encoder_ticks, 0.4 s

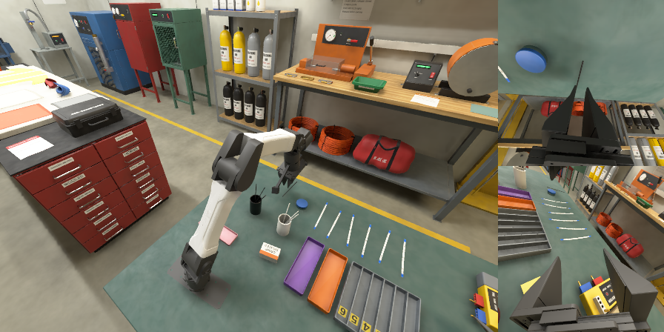R joints -54 18 126 67 20 22, 311 -364 114, 66 69 -30, 71 -43 56, 75. L joints 13 34 75 51 94 1, 511 204 58, 35 -2 -94, 20 98 6, 18. Camera -86 42 656, 67 38 -64, 49 -87 0
1433,2251,3480,2808,2279,2300,75,2199,2434,2898,2632,3114,2057,18

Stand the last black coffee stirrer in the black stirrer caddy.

1433,2251,3480,2808,2279,2300,75,2199,2454,2957,2554,3114,2057,18
